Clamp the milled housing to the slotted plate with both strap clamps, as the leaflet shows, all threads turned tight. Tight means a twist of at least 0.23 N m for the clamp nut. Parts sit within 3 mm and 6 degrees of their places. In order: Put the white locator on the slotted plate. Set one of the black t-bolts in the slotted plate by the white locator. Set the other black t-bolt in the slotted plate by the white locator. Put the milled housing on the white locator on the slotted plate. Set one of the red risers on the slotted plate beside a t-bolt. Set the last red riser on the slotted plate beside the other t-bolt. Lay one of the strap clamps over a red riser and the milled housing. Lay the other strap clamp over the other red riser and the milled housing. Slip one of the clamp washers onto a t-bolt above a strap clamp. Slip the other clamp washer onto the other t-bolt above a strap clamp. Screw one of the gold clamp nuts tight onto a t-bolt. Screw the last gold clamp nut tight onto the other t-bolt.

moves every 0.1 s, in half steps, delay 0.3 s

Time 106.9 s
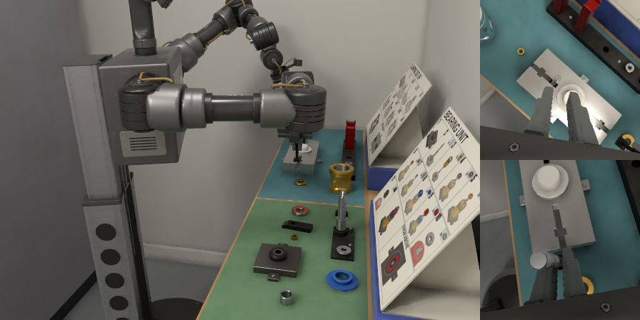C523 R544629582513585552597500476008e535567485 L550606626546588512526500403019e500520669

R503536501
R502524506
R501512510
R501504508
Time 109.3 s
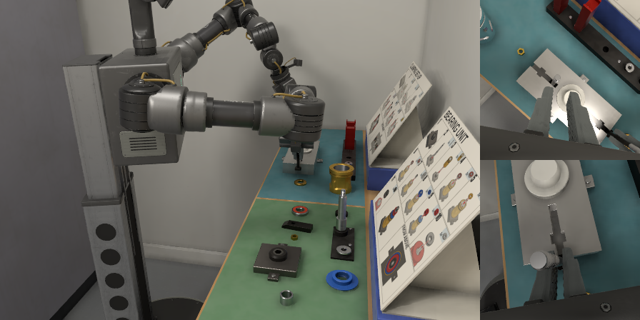C523 R545639586513584552597500476008e534575489 L550606626546588512526500403019e500520669

hold
hold
hold
R502498512
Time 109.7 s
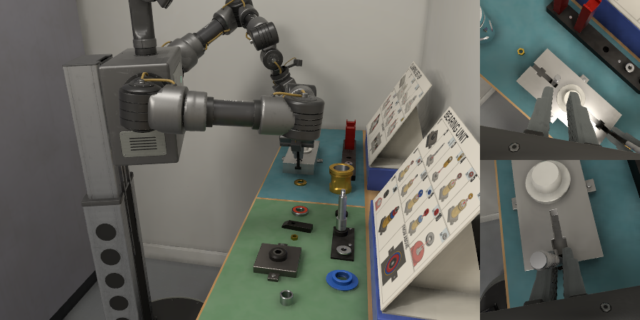C523 R546639588513584552597500476008e534574491 L550606627546588512526500403019e500520669

R505498526
R507498531
R507498531
R507498531
R507498531
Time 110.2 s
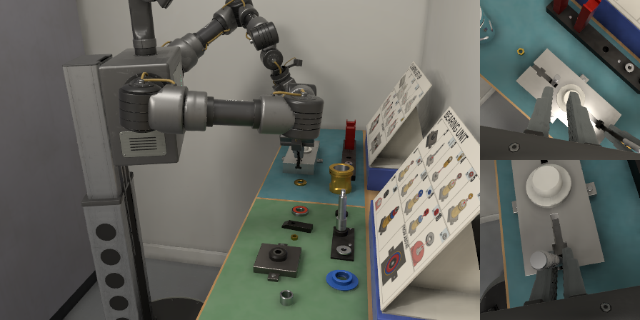C523 R546639591513584552597500476008e534574493 L550606626546588512526500403019e500520669

R506500530
R508500529
R506498523
R504498516
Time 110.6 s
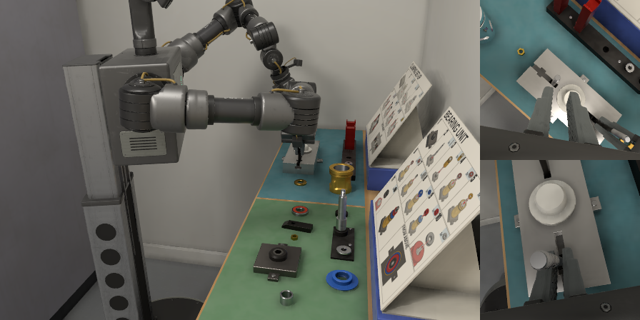C523 R548639597513584552597500476008e533574500 L550606626546588512526500403019e500520669

R502498512
R501500510
R501500508
hold
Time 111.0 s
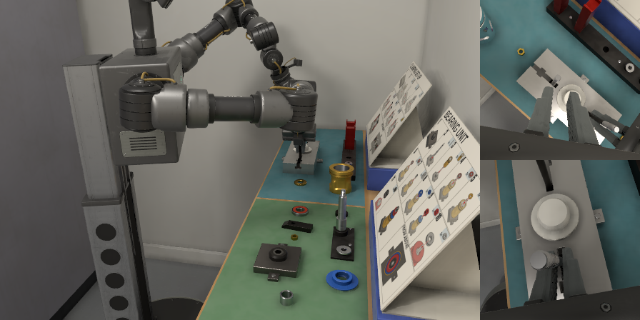C523 R549639602513584552597500476008e533574505 L550606627546588512526500403019e500520669

hold
hold
hold
R499498498498500501510
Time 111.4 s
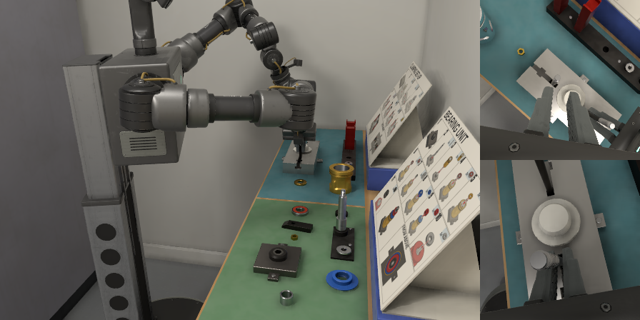C523 R550639604513584552597500476008e532573507 L550606627546588512526500403019e500520669

hold
R500500500500500500500
R500500500
R499498496
R496484482
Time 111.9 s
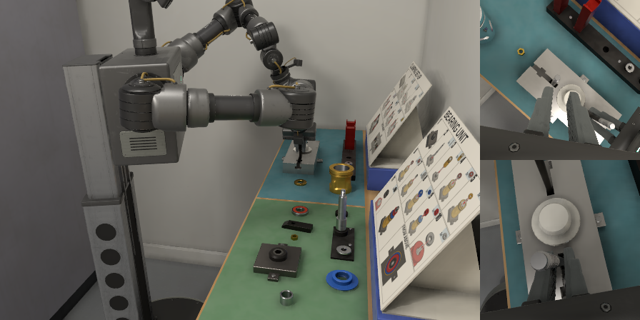C523 R550639604513585552597500476018e532573508 L550606627546588512526500403019e500520669

R491468469
R491464463
R492468467
R495480480
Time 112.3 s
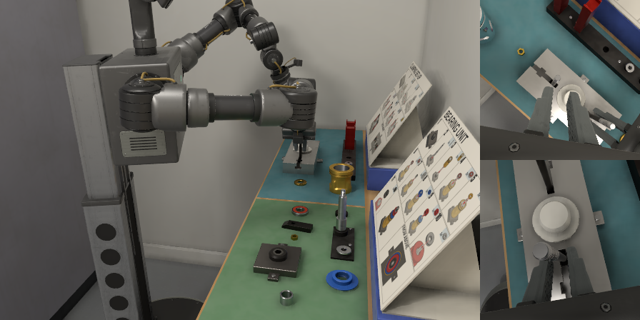C523 R549637602513584552597500476018e533572506 L550606627546588512526500403019e500520669

hold
hold
R500500500
hold
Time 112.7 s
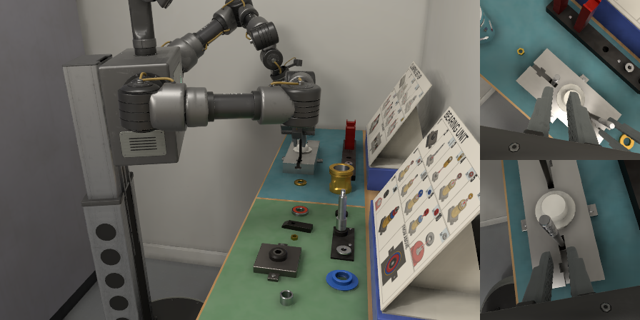C523 R548631596513584552597500476018e534569499 L550606626546588512526500403019e500520669

R507496483500506500500 L504502511500502500539
R519488459500514500500 L512506534500506500500
R531478433500522500500 L520510561500510500540
R537474414500528500500 L525512580500512500540
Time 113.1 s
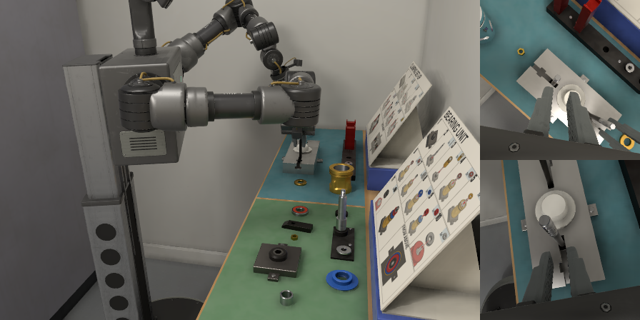C523 R548631596513585552597500476018e534569499 L550606627546588512526500403019e500520669

R542470404500532500500 L526512591499510498540
R542468398500532500500 L523510594499510498540e444536569
R540470398500530500500 L521506594499508498500
R539470395500530500500 L520502597501508497500
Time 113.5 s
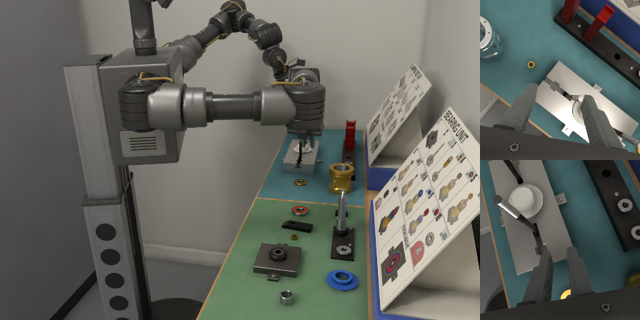C523 R555627581522584549591500459018e535567488 L555609640546588509519500402062e494526680

R539472395500526500500 L518502598502508499500
R537472395500524500500 L514502597500508500500e452544545
R533474397500520500500 L510510594499508498500
R528474394500518500500 L510526592499510498500
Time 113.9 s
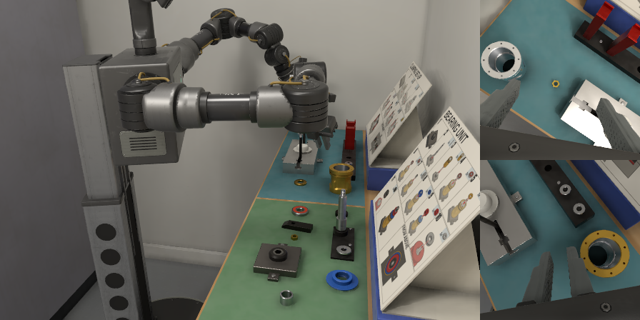C523 R563620559532584543580500440018e533563471 L559610661548588506513500401095e482533693

R521474393500518500500 L509540579502510499500
R517474392498518501500e464480424 L509556561502510499500
R512474392498516501500e462480429 L509556537501508497500
R508476391500516500500e453480423 L509548518
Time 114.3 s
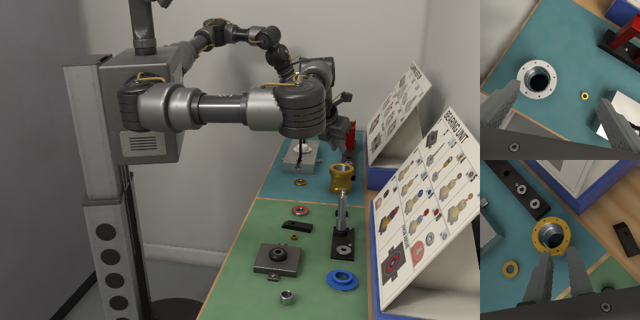C523 R570614537539584539570500429018e528559454 L561614681548588502506499400095e473542701

R501476389500518500500 L506532506
R492474390500522500500e445472430 L504516501500500500500e504516501
R488472390500524500500e442470434 Le503512501
R482474392500526500500e438476435
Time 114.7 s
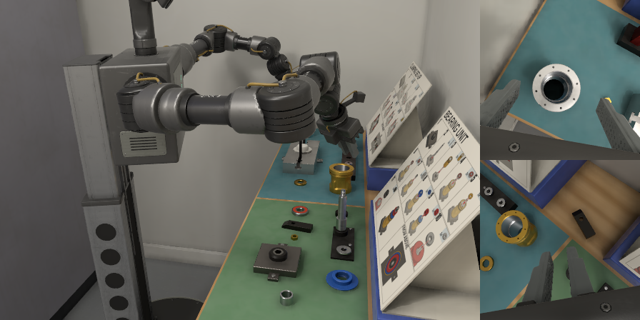C523 R573609514543584533561500421018e520556438 L563625688549587501501500400095e472549703

R480474390500526500500e433472439
R478474391498528501500e436476446
R476472392498528501500e434472452 L499500498
R475474396500528500500e433478454
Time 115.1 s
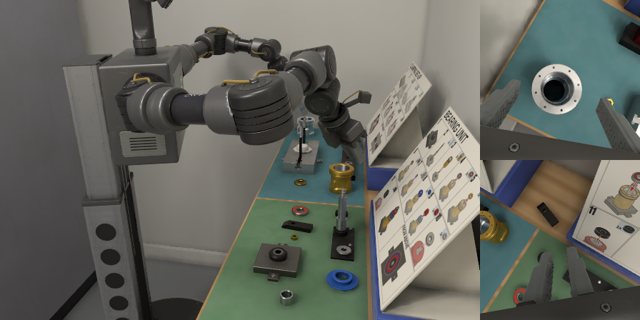C523 R570604491549584525546500411018e507550423 L564626688549587501501500400095e472551703

R478478408500526500500e440480464
R481482428501520502500e455486476
R488488455500512500500
R495496480498506501500
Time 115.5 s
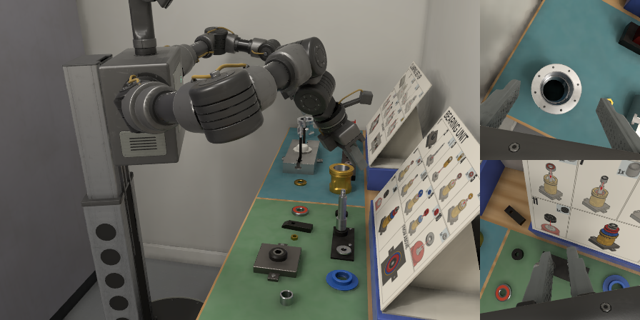C523 R565598468553583515527500404018e493545412 L564626688549587501501500400095e472551703

R501500496
hold
R501500502500500500500
L500502500
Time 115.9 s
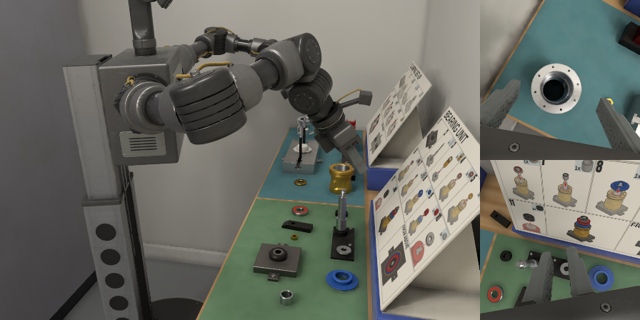C523 R563596460554584511519500402018e486544408 L564626688549587501501500400095e472551703

L508518504
L517536505500502500497
L518542504
L514538503
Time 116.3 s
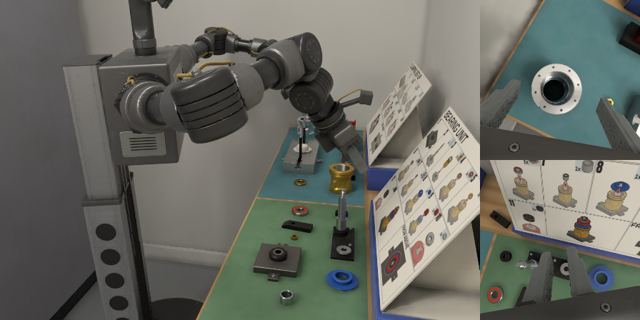C523 R563596460554584510519500402018e487544408 L564627688549587501501500400095e472551703

L509534501500500500496
L506528500
L506516498
L502506499
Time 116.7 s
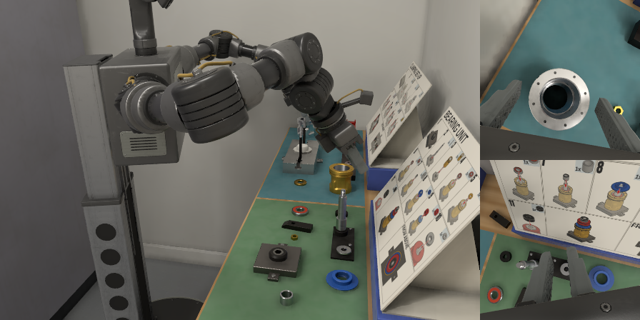C523 R563596460553584510519500402018e487544408 L567635689548588500500500400088e476554702

hold
L498500501500498500497
hold
L500500500
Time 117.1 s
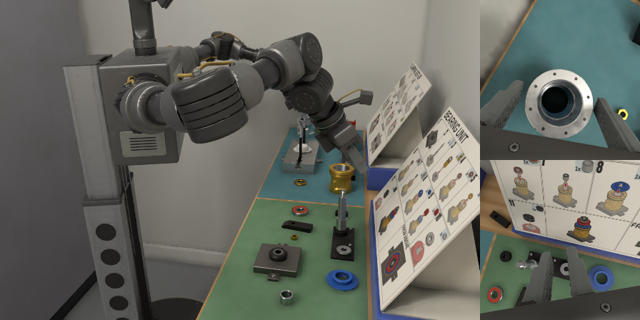C523 R563596460553584510519500402018e487544408 L568638688548588500500500400088e478556701

hold
L500500500500502500460
L500500500500502500460
L501500502499500498460
L500500500499500498490
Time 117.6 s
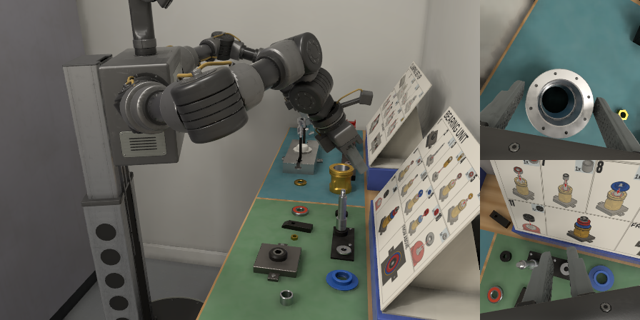C523 R563596460553584510519500402018e487544408 L568638688548588500501500400085e478556701

L500500500500500500490
R500500500 L500500500500500500490
hold
hold
